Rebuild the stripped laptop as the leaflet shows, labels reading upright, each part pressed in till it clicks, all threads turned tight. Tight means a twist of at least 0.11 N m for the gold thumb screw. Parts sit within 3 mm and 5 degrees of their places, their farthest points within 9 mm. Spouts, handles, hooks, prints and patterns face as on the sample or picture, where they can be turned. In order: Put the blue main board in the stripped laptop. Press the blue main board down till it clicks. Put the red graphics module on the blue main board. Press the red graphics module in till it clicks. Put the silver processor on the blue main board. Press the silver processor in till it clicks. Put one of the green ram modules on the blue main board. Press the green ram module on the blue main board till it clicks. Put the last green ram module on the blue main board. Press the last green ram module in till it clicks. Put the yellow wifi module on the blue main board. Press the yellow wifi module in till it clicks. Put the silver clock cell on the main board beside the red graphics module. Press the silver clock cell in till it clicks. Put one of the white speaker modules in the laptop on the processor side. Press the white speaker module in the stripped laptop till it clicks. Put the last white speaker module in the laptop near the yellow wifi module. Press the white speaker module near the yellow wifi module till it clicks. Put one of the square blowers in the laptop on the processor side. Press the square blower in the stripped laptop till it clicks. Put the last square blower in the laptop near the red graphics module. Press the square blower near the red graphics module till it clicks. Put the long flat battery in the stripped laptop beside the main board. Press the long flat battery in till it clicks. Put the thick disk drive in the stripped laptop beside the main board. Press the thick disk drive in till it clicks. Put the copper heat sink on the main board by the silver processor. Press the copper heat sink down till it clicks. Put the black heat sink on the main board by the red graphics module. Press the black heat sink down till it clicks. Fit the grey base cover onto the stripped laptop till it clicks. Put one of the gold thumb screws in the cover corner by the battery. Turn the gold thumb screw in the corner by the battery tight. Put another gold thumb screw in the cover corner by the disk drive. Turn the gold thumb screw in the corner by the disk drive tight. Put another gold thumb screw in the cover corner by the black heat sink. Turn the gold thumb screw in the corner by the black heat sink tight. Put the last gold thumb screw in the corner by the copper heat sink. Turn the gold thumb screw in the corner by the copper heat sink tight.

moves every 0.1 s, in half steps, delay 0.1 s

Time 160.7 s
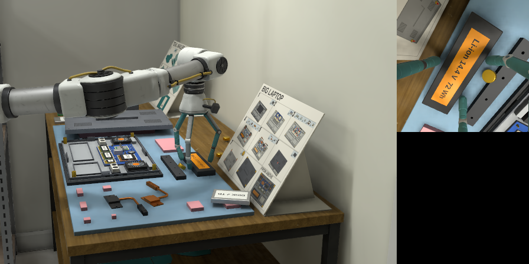C515 R498628644501600500404501470083t500453699i542524700m458524699e444563572

Rt500505500i496497500m504498500
Rt500505500i496497500m504498500
Rt500501500i496498500m504498500
Ri496498500m501500500
Ri496497500
Ri496497500m499500500
